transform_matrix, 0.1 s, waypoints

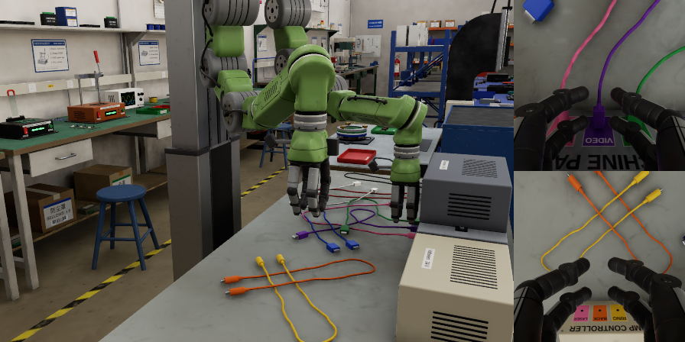R 361 -441 190, 0 0 -100, 0 100 0, 18, tips 19 -17 146, 18 17 147, -18 17 147, -18 -17 146. L 502 -98 73, 4 0 -100, 3 100 0, 22, tips 18 19 147, 18 -19 147, -18 -19 147, -18 19 147. Base. Camera 622 -1276 487, -39 88 -25, 92 40 -2
right matrix: -1.000 -0.001 0.002 0.361 -0.001 1.000 0.002 -0.441 -0.002 0.002 -1.000 0.190; gripper: 0.018; thumb: 0.019 -0.017 0.146; index: 0.018 0.017 0.147; middle: -0.018 0.017 0.147; ring: -0.018 -0.017 0.146
left matrix: -0.999 0.028 0.038 0.502 0.028 1.000 0.001 -0.098 -0.038 0.002 -0.999 0.073; gripper: 0.022; thumb: 0.018 0.019 0.147; index: 0.018 -0.019 0.147; middle: -0.018 -0.019 0.147; ring: -0.018 0.019 0.147
base: 0.000 0.000 0.000

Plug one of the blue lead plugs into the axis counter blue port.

right matrix: -1.000 -0.001 0.006 0.360 -0.001 1.000 0.004 -0.441 -0.006 0.004 -1.000 0.190; ring: -0.018 -0.017 0.147
left matrix: -0.999 0.033 0.030 0.471 0.033 0.999 -0.002 -0.097 -0.030 -0.001 -1.000 0.113; middle: -0.018 -0.019 0.146
